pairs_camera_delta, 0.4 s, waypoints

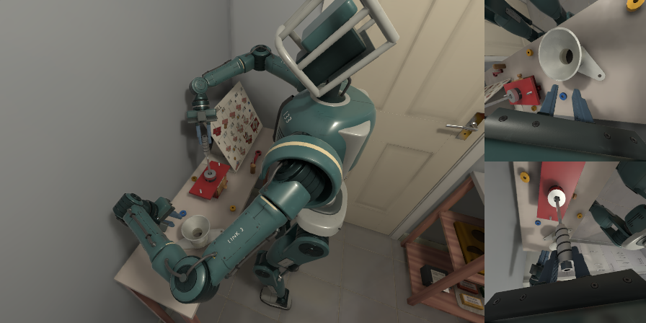R -147 -81 892, 10 98 16, 99 -12 11, 26. L -243 211 809, 38 40 83, -69 72 -3, 28. Base. Camera 839, 0 -72 -69

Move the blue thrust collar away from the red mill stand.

R: grip=-8 | L: position x=+6 y=+25 z=-36 rotation rx=+2.7 ry=+10.6 rz=+0.2 | base forward=+0 left=+0 turn_left=+0.0
